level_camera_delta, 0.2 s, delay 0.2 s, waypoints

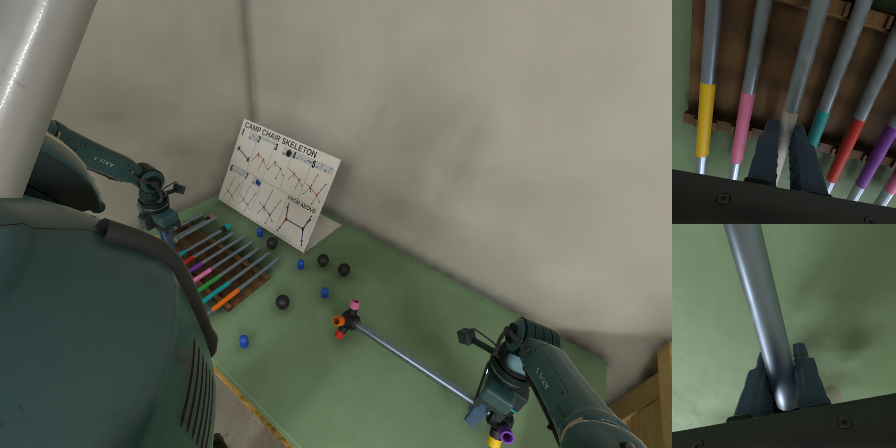R 319 638 255, -16 98 -14, 59 21 78, 19. L -422 627 668, 1 100 0, 83 0 -56, 11. Base. Camera 677, 5 61 79, 100 -8 0

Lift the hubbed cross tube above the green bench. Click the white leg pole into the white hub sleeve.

R477475515517502518481 L524470492501500500489 B500500500
